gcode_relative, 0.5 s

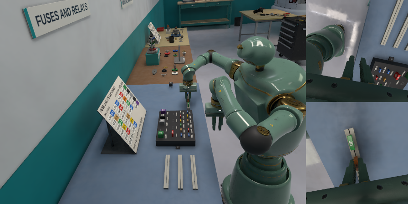R 395 -348 33, 0 0 -100, 98 -17 0, 8. L 369 150 152, 1 -1 -100, 99 -17 1, 15. Base. Camera 678 962 765, -3 -88 -48, -99 8 -8

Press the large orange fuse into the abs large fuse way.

T1 G91 G1 X0.6 Y0.9 Z12.2 A0.0 B0.0 C0.0 S0.0
